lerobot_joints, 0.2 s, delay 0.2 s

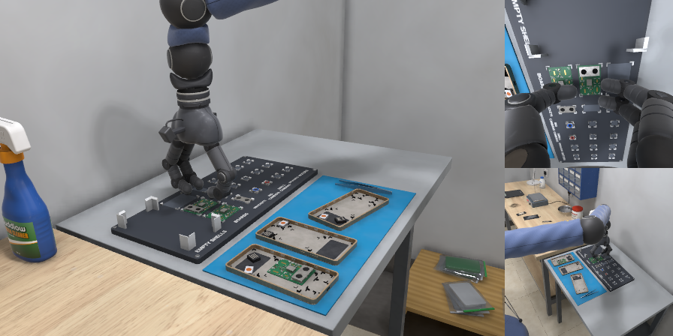R joints 100 14 -112 78 -73 13 151, 878 -11 37, -1 0 -100, 100 6 -1, 35, tips 0 -30 158, 15 28 160, -15 27 160. Torso joints 689. Base. Camera 231 508 407, 65 -67 -36, -73 -69 -4
{"j1.pos": 99.6, "j2.pos": 13.8, "j3.pos": -112.1, "j4.pos": 77.6, "j5.pos": -72.9, "j6.pos": 13.5, "j7.pos": 150.5, "grip.pos": 23, "thumb_x.pos": 0.0, "thumb_y.pos": -30.2, "thumb_z.pos": 158.4, "index_x.pos": 15.2, "index_y.pos": 27.6, "index_z.pos": 160.0, "middle_x.pos": -15.2, "middle_y.pos": 26.8, "middle_z.pos": 159.7, "t1.pos": 689.4, "forward.pos": 0.0, "left.pos": 0.0, "turn_left.pos": 0.0}

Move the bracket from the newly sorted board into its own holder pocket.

{"j1.pos": 99.5, "j2.pos": 13.5, "j3.pos": -112.1, "j4.pos": 77.5, "j5.pos": -72.9, "j6.pos": 13.3, "j7.pos": 150.7, "grip.pos": 22, "thumb_x.pos": 0.0, "thumb_y.pos": -28.8, "thumb_z.pos": 157.9, "index_x.pos": 15.2, "index_y.pos": 27.2, "index_z.pos": 160.1, "middle_x.pos": -15.2, "middle_y.pos": 27.3, "middle_z.pos": 159.3, "t1.pos": 689.4, "forward.pos": 0.0, "left.pos": 0.0, "turn_left.pos": 0.0}
